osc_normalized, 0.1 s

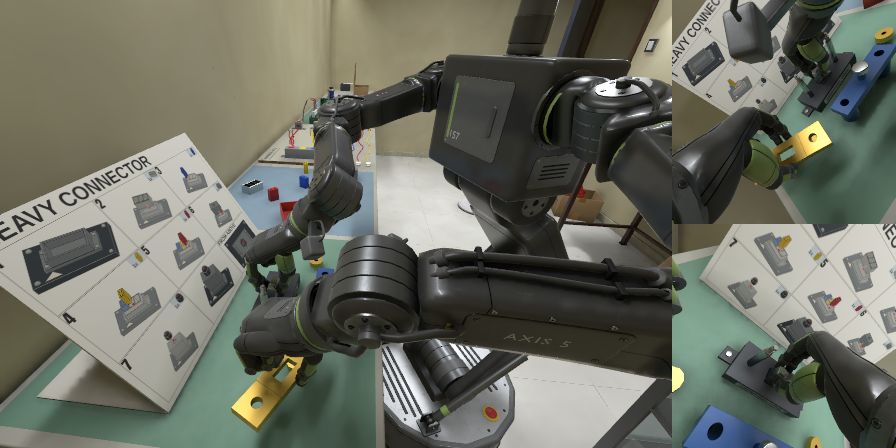R 537 106 51, 0 -7 -100, 93 -36 2, 8, tips 15 35 124, 23 59 125, 5 58 125, -10 43 56, -22 42 51. L 539 285 76, 4 0 -100, -68 73 -3, 34, tips 14 -22 124, 24 -70 125, 5 -70 125, -10 -43 56, -22 -42 51. Base. Camera 553 530 427, -26 -82 -51, -96 28 2

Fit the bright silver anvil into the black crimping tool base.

[0.000, 0.000, 0.000, 0.000, 0.000, 0.000, 1.00, 0.000, 0.000, 0.000, 0.000, 0.000, 0.000, 0.000, 0.000, 0.000, 0.000, 0.000, 0.000, 0.000, 0.000, 0.000, 0.000, 0.000, 0.000, 0.000, 0.000, 0.000, 0.61, 0.000, 0.000, 0.000, 0.000, 0.000, 0.000, 0.000, 0.000, 0.000, 0.000, 0.000, 0.000, 0.000, 0.000, 0.000, 0.000, 0.000, 0.000]
